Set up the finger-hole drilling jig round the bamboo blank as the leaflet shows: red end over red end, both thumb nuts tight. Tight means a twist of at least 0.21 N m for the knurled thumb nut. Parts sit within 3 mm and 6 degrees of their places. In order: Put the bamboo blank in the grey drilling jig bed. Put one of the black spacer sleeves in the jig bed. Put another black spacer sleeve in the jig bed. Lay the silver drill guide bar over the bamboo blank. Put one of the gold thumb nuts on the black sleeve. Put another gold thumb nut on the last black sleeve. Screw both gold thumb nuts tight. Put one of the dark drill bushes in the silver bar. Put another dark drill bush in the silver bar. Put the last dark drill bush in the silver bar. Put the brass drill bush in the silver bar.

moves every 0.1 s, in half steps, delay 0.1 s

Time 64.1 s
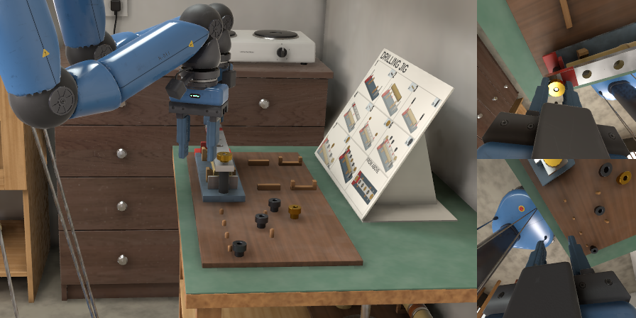C517 R487600579500600499599500484041e434559522 L490610673500600500441500419028e431562620

R526500567500466500500 L502500501500608500500
R526500567500468500500 L502500501500608500500
R524500566502468501500 L502500501500610500500
R525500565503468500500 L502500501500610500500
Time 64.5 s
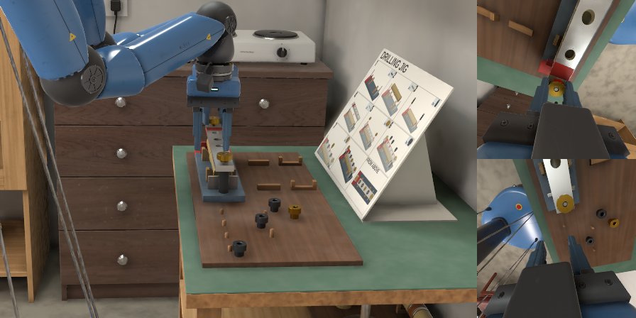C517 R493600594499600499600501510041e442553534 L490610673500600500401500490028e431562621

R523498558501472498500 L502500501500608500500
R517498549501476498500 L502500501500604500500
R513500536501482498500 L502500501500570500500
R509500521500490500500 L502500501500528500500
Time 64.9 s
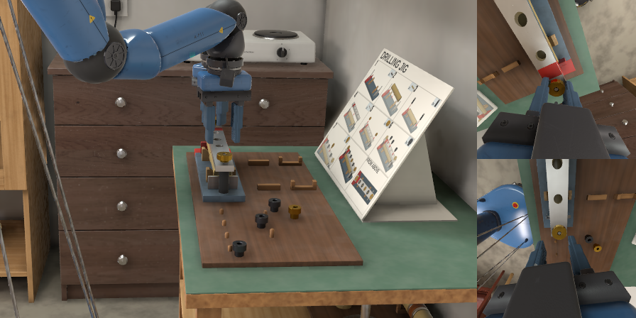C517 R497601605500600499596500528041e448546543 L490611673500600500418500557028e431562621

R505498511
R502500504502498501500
hold
hold
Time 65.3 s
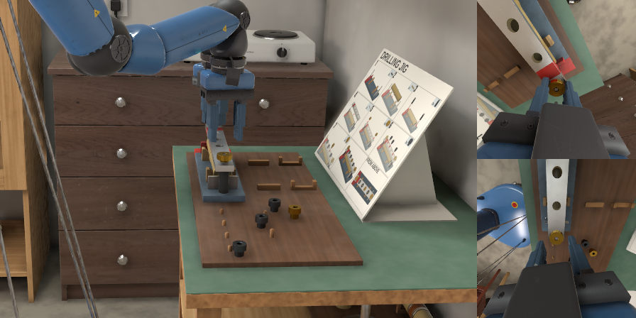C517 R497600607500600500595500531041e449545544 L490611673500600500420500560028e431562621

R500500500500500500495 L500500500500498500510
L500500500500498500509
hold
hold
L500500500
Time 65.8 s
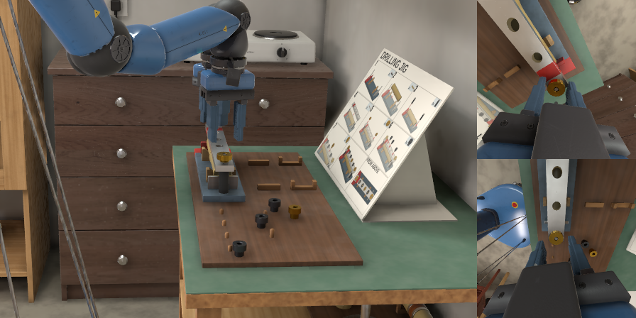C517 R497601607500600500595501531036e449545544 L490611673500600500419500559037e431562621

hold
L500500500500496500500
R500516497 L500500500500462500500
R500536497 L500498500500420500500
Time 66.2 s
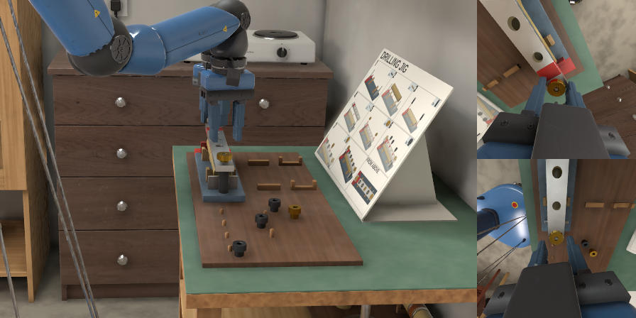C517 R497602607500600500595500531036e448545544 L490611673500600500413500549037e431562621

R500544497 L500498500500398500500
R500540497501498498500 L500500500500392500500
R500526500501466498500 L500500500500392500500
R500510500500424500500 L498500499500392500500
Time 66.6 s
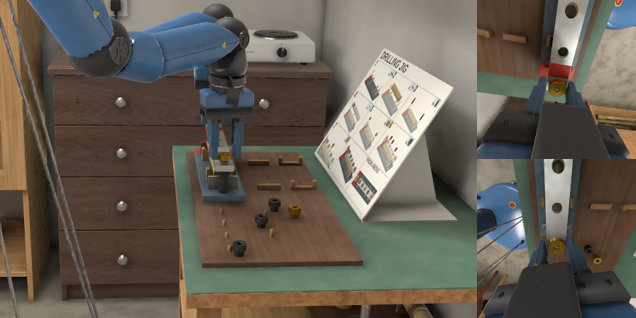C517 R497610606500600500591500541037e448546543 L490611673500600500404500471037e431562621

R500500500500404500500 L498498499500390500500
R500498500500400500500 L500500500500392500500
R500498500500398500500 L500500500500392500500
R500500500500398500500 L500500500500392500500
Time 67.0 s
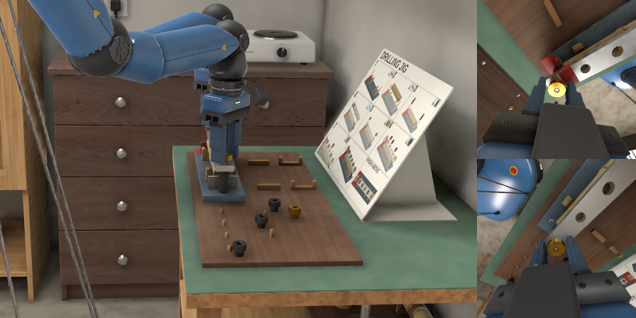C517 R497610606500600500538500593037e448546544 L490611673500600500458500409037e431562621

R500500500500400500500 L500500500500392500500
R498498499500400500500 L500500500500392500500
R498498499500398500500 L498498499500392500500
R500500500500400500500 L498498499500392500500
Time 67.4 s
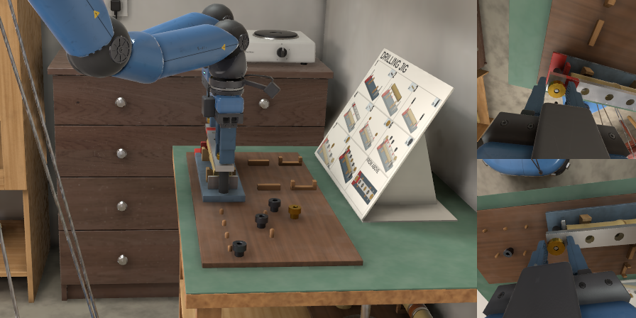C517 R497610606500600500453501588037e448546543 L490611673500600500549500413037e431562620

R500500500500434500500 L500500500500390500500
R500500500500476500500 L500500500500390500500
L500500500500392500500
L500500500500392500500
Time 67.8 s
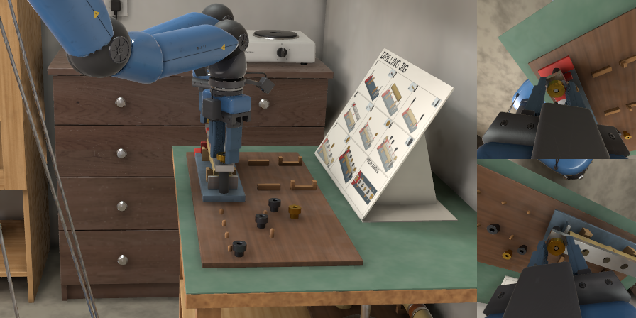C517 R497611606500600499436501577036e448546544 L490611673500600500595500468037e431562620

L500498500500392500500
L500498500500392500500
L500500500500392500500
L500500500500392500500
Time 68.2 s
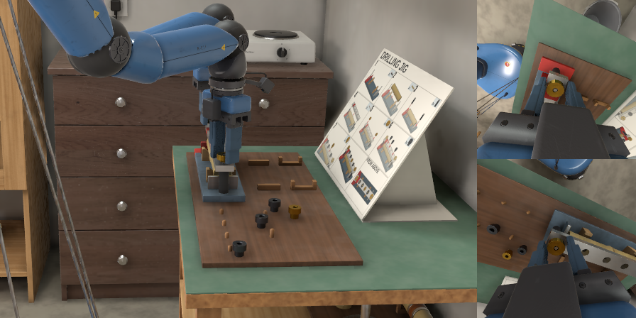C517 R497610606500600500436501577036e448546544 L490611673500600500587500549037e431562621

L500498500501392498500
L498498499501392498500
L498500499500392500500
L500500500500392500500
